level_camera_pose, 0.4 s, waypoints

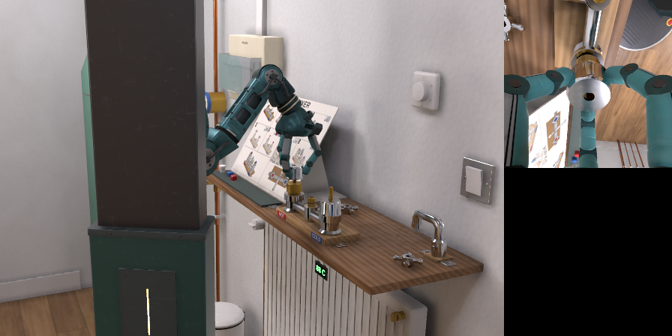R 110 381 1504, 1 100 0, -100 1 -4, 42, tips 0 -28 151, 26 15 152, -26 15 152. Base. Camera 1458, 0 24 97, 100 0 0
R528595626501600500400501496042t500500500i500500500m500500500 B500500500

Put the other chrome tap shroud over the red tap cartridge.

R528596626501600500400501496027t500524488i469483482m531481481
